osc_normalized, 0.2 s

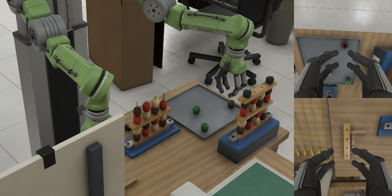R 553 -272 130, 0 0 -100, -1 100 0, 45, tips 18 -30 147, 18 31 146, -18 31 146, -18 -31 146. L 533 341 90, -1 -1 -100, 100 3 -1, 22, tips 19 19 147, 18 -19 146, -18 -18 146, -18 19 146. Base. Camera 1361 -853 1019, -60 57 -57, 67 74 3

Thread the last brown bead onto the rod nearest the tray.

[0.001, 0.003, 0.000, 0.000, 0.000, 0.000, 0.28, 0.000, 0.000, 0.000, 0.000, 0.000, 0.000, 0.000, 0.000, 0.000, 0.000, 0.000, 0.000, 0.015, 0.095, -0.140, 0.000, 0.000, 0.000, 0.65, 0.000, 0.000, 0.000, 0.000, 0.000, 0.000, 0.000, 0.000, 0.000, 0.000, 0.000, 0.000, 0.000, 0.000, 0.000]
